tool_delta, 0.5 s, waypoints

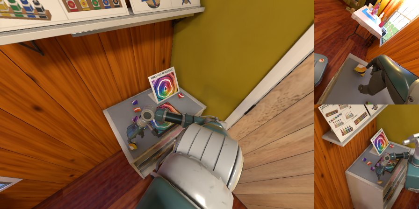R -128 630 259, -1 100 0, -88 -1 -48, 38, tips 15 10 124, 15 83 126, 6 44 74, -10 40 66, -21 39 60. Base. Head -53 49. Camera 1557, 0 76 65, 100 0 0

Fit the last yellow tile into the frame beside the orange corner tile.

R508532518499501504499t500499500i500499500m500500500r500500500l500500500 B500500500 E500499
